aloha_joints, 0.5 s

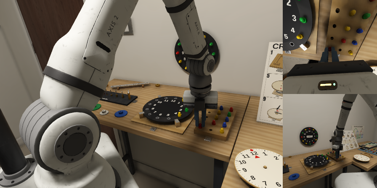R joints -17 35 119 1 26 -30, 497 130 41, -1 0 -100, 72 -70 -1, 10. Torso joints 558. Base. Camera 84 -344 475, 35 83 -43, 89 -44 -13
[-0.288, 0.617, 2.078, 0.010, 0.451, -0.520, 0.09, 0.558, 0.000, 0.000, 0.000]

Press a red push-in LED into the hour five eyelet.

[-0.288, 0.596, 2.080, 0.009, 0.468, -0.519, 0.00, 0.558, 0.000, 0.000, 0.000]
